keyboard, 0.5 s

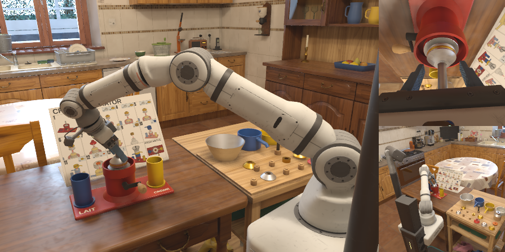R -244 425 935, 41 86 30, -59 0 80, 68. Base. Camera 582, -1 33 94, 100 3 0

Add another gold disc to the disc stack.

> d89 r25 w32 k3 e11 j5
